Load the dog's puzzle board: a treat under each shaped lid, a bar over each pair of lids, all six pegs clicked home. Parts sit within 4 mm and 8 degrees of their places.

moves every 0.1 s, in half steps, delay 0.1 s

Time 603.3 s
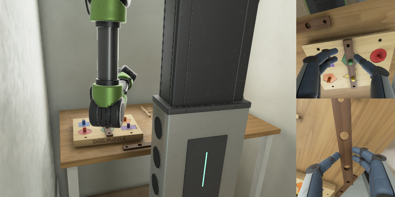C518 R559613555500600499583500444028t500478645i512523646m488523646e581569460 L463614509500600500400500494038t500528645i512473647m488473647e474569424

R354490492500452503500
R353492487500452503500
R354494482501452502500
R354496479501454502500
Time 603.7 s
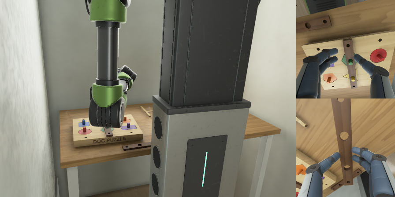C518 R535611555500600499595500468028t500478645i512523646m488523646e581569468 L463614509500600500400500494038t500528645i512473647m488473647e474569424

R355498473498454501500
R357500469498454501500
R358500464498454501500
R357502459500454503500
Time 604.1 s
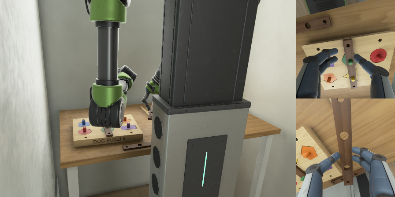C518 R512611551500600499600499493028t500478645i512523646m488523646e576569477 L463614509500600500400500494038t500528645i512473647m488473647e474569424

R362504456500454503500
R367506452500456503500
R384510455500460503500
R410516463500470503500
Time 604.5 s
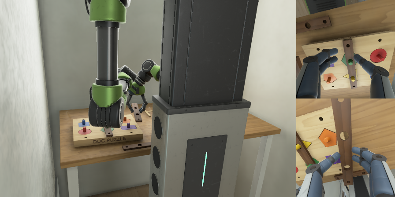C518 R490612544500600499598500518028t500478645i512523646m488523646e567567485 L463614509500600500400500494038t500528645i512473647m488473647e474569424

R442518473498480501500
R471520484
R490516493
R498512497501498502500
